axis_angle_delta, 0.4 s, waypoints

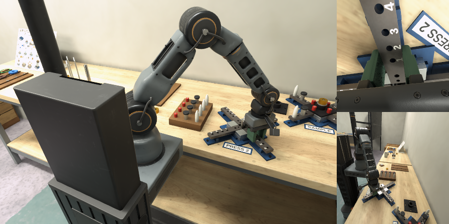R 321 -352 899, 0 0 -100, -71 70 1, 30. Base. Camera -430 -374 1465, 74 40 -54, 45 -89 -5

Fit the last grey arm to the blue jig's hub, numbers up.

position: 0.0 0.0 0.0; gripper: 4.5
base: 0.0 0.0 0.0
